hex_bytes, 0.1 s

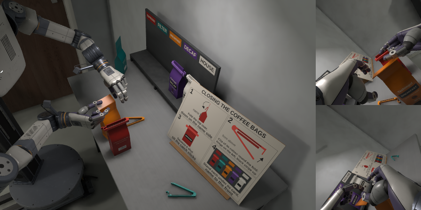R -214 682 668, 72 -9 68, 69 0 -73, 22, tips 15 21 124, 15 73 125, 7 44 74, -10 40 66, -21 39 59. L -160 707 748, 33 91 -25, -59 40 70, 61, tips 15 -8 124, 23 -85 125, 6 -84 125, -10 -41 64, -22 -39 57. Base. Camera 891, 1 71 71, 100 -1 0

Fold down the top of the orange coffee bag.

78F7E47F0800800800C5D80080080080080080080080080080080080080080080078F81C9207168298675C5800800800800800800800800800800800800800800800800800800
